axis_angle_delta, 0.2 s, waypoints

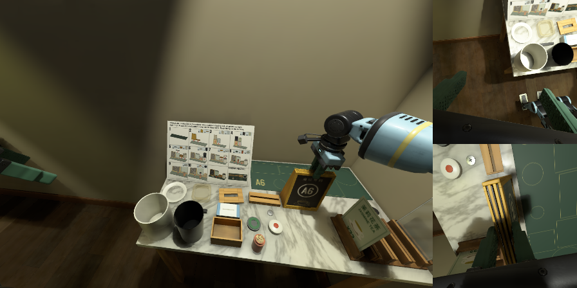R 591 -310 196, 0 0 -100, 100 1 0, 22. L 343 421 393, 39 -15 -91, -35 -94 0, 110. Base. Camera 165 10 632, 78 9 -62, 12 -99 0

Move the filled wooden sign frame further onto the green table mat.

right position: -0.1 0.0 0.4; rotation: -0.10 -0.99 0.01 0.1; gripper: 0.0
left position: 0.0 0.0 0.0
base: 0.0 0.0 0.0
